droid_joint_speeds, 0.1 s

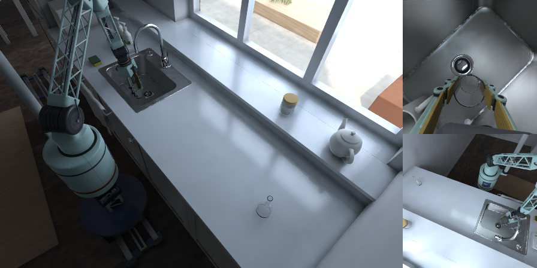R joints -33 50 118 -39 16 132, 616 313 789, 8 -15 -99, -87 -49 0, 74. Torso joints 161. Base. Camera -88 -986 2045, 45 42 -79, 68 -74 0

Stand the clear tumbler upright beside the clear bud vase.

[0.01, -0.23, 0.08, 0.28, 0.11, -0.48, 0.66, 0.001, 0.000, 0.000, 0.00]
